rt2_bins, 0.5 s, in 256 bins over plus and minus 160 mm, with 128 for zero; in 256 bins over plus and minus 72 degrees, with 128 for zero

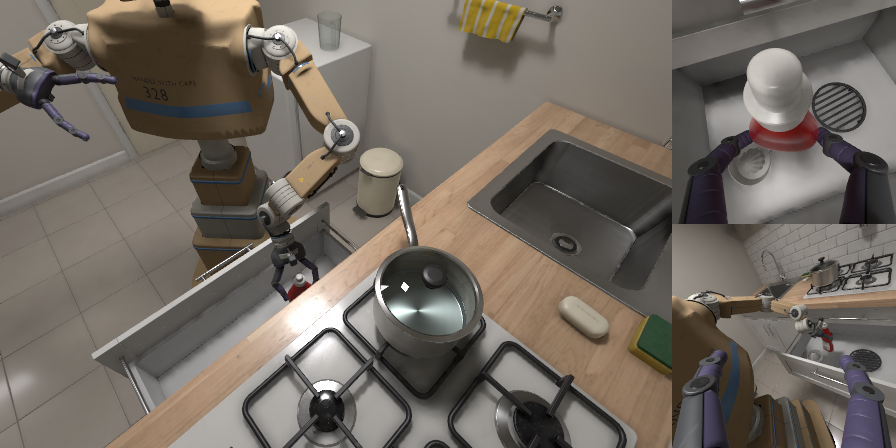R 280 -101 682, 4 93 -35, 90 -19 -40, 126, tips 0 -74 146, 0 74 147. L 481 342 251, 49 27 -83, 48 -88 -1, 68, tips 0 43 146, 0 -42 146. Camera 913 454 1065, -64 -2 -77, -4 100 1

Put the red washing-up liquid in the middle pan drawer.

0 128 128 128 128 128 128 0 128 128 128 128 128 128 153 106 61 128 128 132 147 128 128 128 128 128 128
